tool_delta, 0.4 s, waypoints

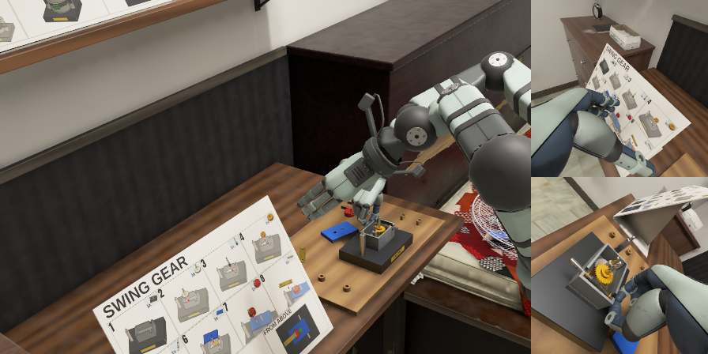R 192 821 1287, 1 100 -2, -71 -1 -70, 0, tips 14 33 91, 16 45 92, 5 38 53, -8 36 47. L 64 540 966, -37 66 65, 73 -23 65, 81, tips 13 10 103, 18 -89 104, 3 -89 105, -11 -90 102. Base. Camera 882, -3 47 88, 100 7 0

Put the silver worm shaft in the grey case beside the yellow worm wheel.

R500500500500500500559t499458513i496543511m500499509r500498507 L500500500 B500500500
